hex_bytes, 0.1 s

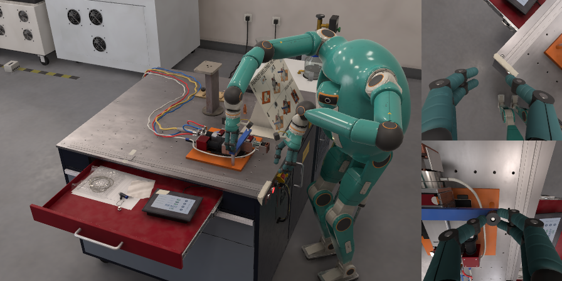R 59 1097 1678, -1 100 -2, -35 -2 -94, 16, tips 0 -17 144, 12 17 146, -12 16 146. L 228 1058 1483, -36 93 -11, -27 1 96, 47, tips 0 33 146, 12 -32 146, -12 -31 146. Base. Camera 2002, -2 54 84, 100 3 0

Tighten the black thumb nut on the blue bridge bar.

8047FC8017FE7F7ACCFDC8008008008008008008008008008008008008008008009FE800800800800800800800800800800800800
